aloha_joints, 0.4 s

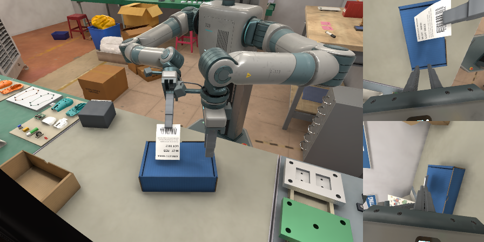R joints 80 3 -79 94 -146 61 -35, 701 257 173, 63 59 -50, -37 -34 -86, 0. L joints 99 50 -90 83 94 -98 -13, 669 399 146, 0 0 -100, -72 -69 0, 27. Torso joints 600. Base. Camera 1022 643 595, -54 -55 -63, -71 71 -1
[1.724, 0.879, -1.566, 1.442, 1.646, -1.702, -0.235, 0.21, 1.396, 0.047, -1.376, 1.634, -2.540, 1.056, -0.619, 0.00, 0.600, 0.000, 0.000, 0.000]

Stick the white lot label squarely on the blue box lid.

[1.724, 0.878, -1.566, 1.443, 1.646, -1.702, -0.233, 0.21, 1.395, -0.035, -1.383, 1.559, -2.556, 1.052, -0.614, 0.00, 0.600, 0.000, 0.000, 0.000]
